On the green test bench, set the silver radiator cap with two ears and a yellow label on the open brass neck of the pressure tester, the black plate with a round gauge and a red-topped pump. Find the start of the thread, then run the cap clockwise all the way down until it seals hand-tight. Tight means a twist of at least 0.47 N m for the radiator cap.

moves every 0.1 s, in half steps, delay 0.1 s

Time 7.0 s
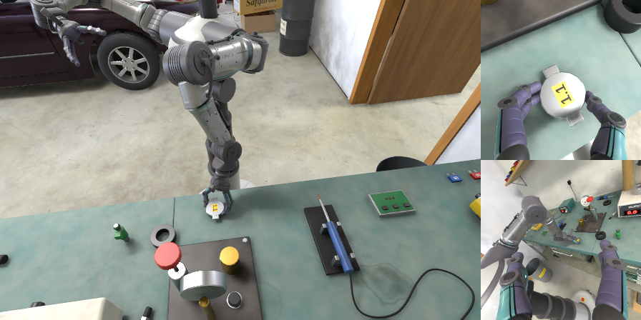C547 R409562409575529440434542438083t500450596i508549597m492549597e383551490 L481651349479585452409500541047t500531596i508473597m492473596e475561380

L503466488500470502500e479478527
L503466482500466500500e481478527
L505468478500466500500e487480523
L505470474500468500500e491484518
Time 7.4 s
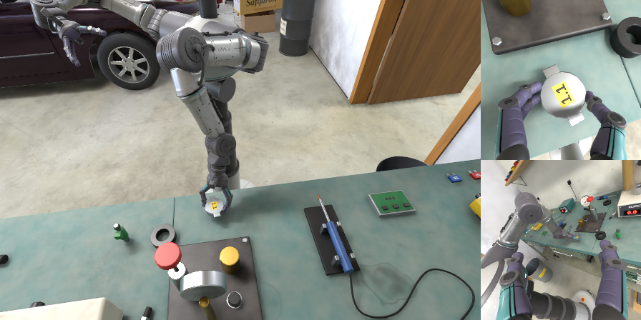C547 R408562409575529440434542438083t500450596i508549597m492549597e383551490 L482644346489585448402500520047t500532596i508473597m492474597e471557385

L505474474500468500500e495488512
L506476472500466500500e498488508
L508476470500466500500e502490504
L508478468500468500500
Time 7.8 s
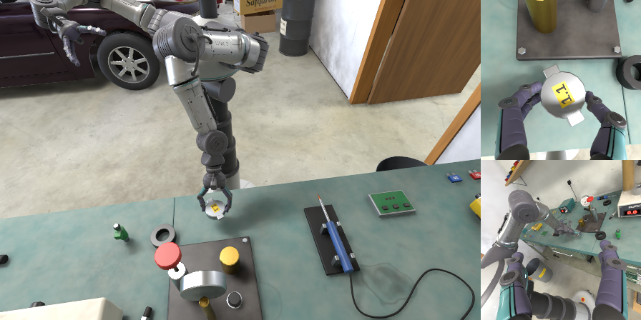C547 R408562409575529440434542438083t500450596i508549597m492549597e383550490 L483638340502585447400500496047t500532596i508473597m492474597e470554388

L508480468500468500500
L506482468500468500500
L506482468500466500500
L508484468500466500500
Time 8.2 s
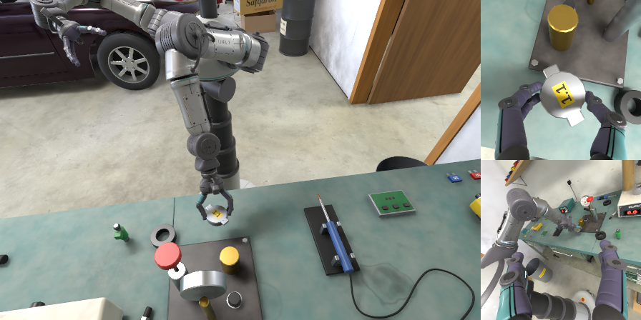C547 R409562409575529440434542438083t500450596i508549597m492549597e383551490 L485634334515585449404500472047t500532596i508473597m492474597e472552387

L508486466500468500500e521504481
L508488468498470500500e525504479
L508490472498474500500
L505492480500480500500
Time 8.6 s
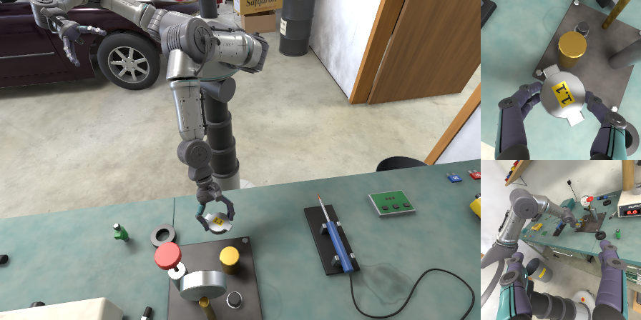C547 R408562409575529440434542438083t500450596i508549597m492549597e383551490 L487631327526585454414500450047t500532596i508473597m492474597e476553383

L503496488500484500500
L502498494
L500498498
L500498500500500500500
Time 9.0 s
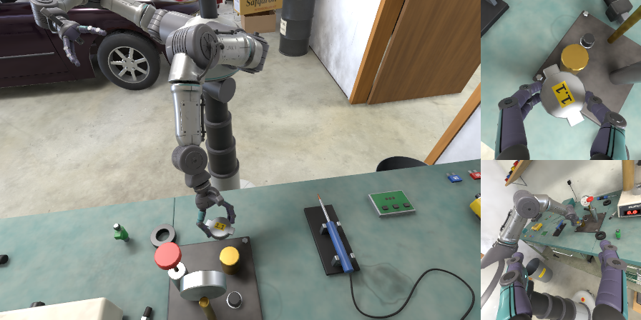C547 R408562409575529440434542438083t500450596i508549597m492549597e383551490 L487630324532585457420500440047t500532596i508473597m492474597e478554381

hold
hold
L505498486e519502487
L510498472e533508476
L514498459e540516470
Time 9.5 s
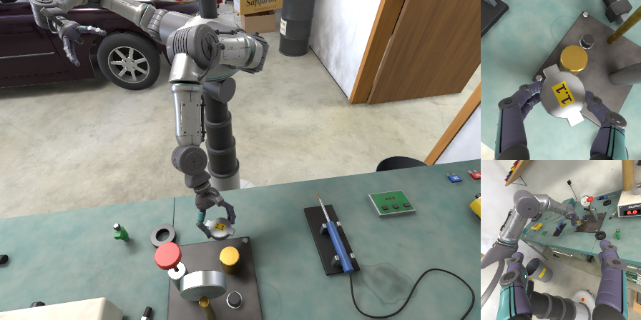C547 R408562409575529440434542438083t500450596i508549597m492549597e383551490 L488630322532585457420500440047t500532596i508473597m492474597e480554380

L519498453e542524470
L518500455
L516504463
L509506474
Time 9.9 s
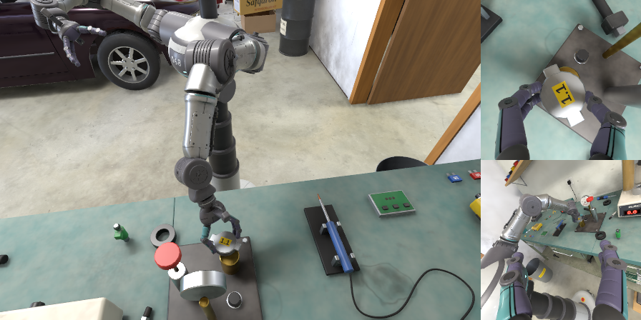C547 R408562409575529440434542438083t500450596i508549597m492549597e383551490 L491630313532585458420500440047t500532596i508473597m492474597e488559374

L505508486
L502508494
L502506498e508506494
L500510502e508506494
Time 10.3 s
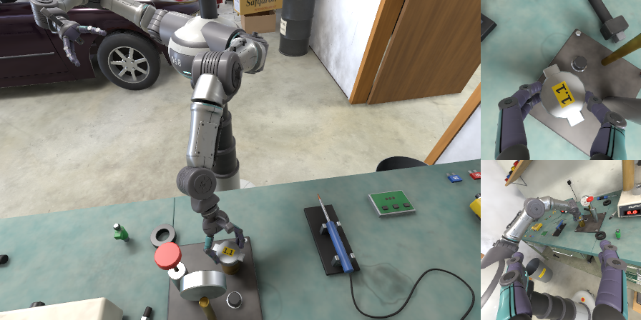C547 R408562409575529440434542438083t500450596i508549597m492549597e383551490 L493632309532585458420500440047t500532596i508473597m492474597e490563372

L500512502e502510494
Le498506498
hold
L500506500
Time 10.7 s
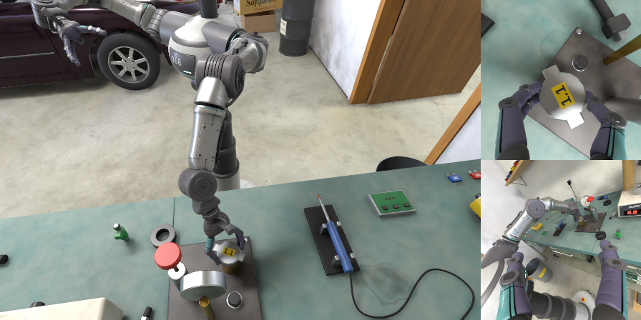C547 R409562409575529440434542438083t500450596i508549597m492549597e383551490 L493633309532585457420500440047t500531596i508474597m492473597e491564371

hold
Lt500485498i500511498m500513498
L500502500500510500500t500482497i500514497m500516497
L500502500500522500500
L500502502500530500500t500482497
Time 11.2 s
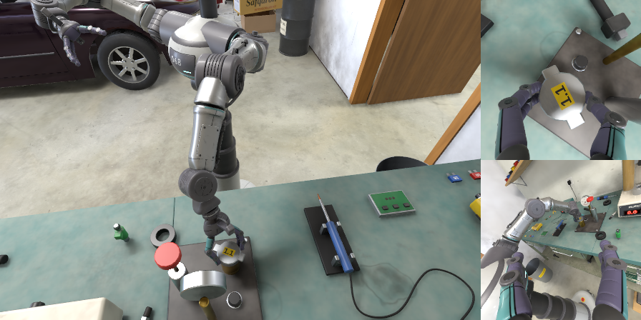C547 R409562409575529440434542438083t500450596i508549597m492549597e383551490 L493633309531585456419500442046t500531596i508474597m492473597e491564371

L502502502502536500500
L502502500502538500500
L502500500500536500500
L502502500500542500500
